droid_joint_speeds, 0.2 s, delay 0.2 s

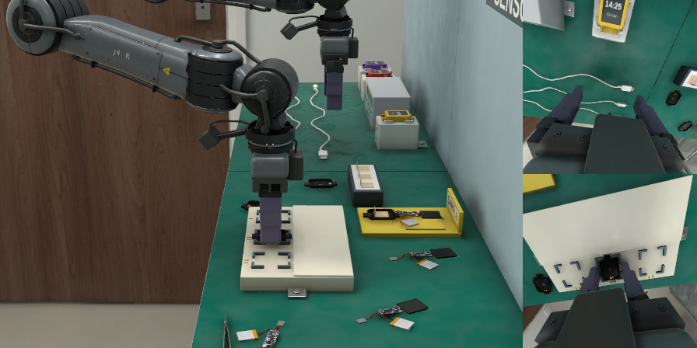R joints -10 -3 23 94 -13 -83 -10, 339 -366 39, 0 0 -100, 0 -100 0, 43. L joints 7 -2 -20 86 4 -93 16, 451 104 109, 0 0 -100, 0 -100 0, 94. Torso joints 618. Base. Camera 366 -1435 521, -3 94 -35, 100 3 -1

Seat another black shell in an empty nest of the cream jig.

[-0.23, 0.00, -0.46, 0.25, 0.27, -0.02, 0.39, 0.54, 0.00, 0.00, 0.00, 0.00, 0.00, 0.00, 0.00, 0.00, 0.000, 0.000, 0.000, 0.00]
